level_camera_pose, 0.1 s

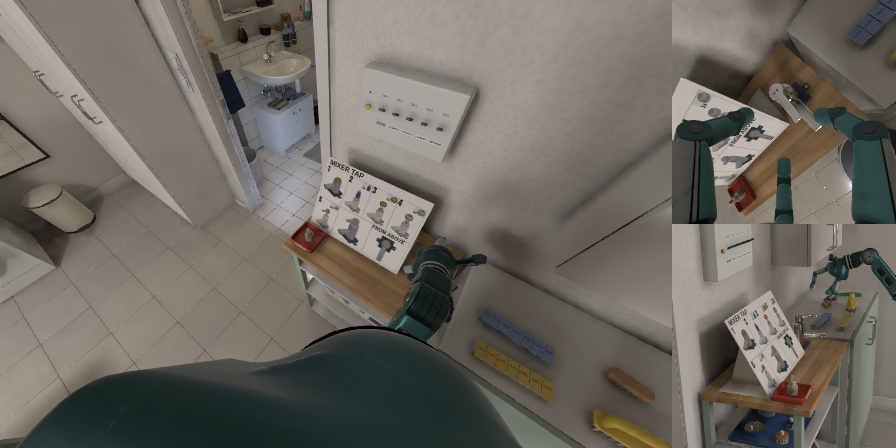R 260 580 296, 33 83 45, -33 54 -77, 80, tips 0 -48 153, 41 24 152, -42 24 152. Base. Camera 1712, 0 80 60, 100 0 0
R565645324533583545467554423080t500500500i500500500m500500500 B500500500

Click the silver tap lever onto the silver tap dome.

done
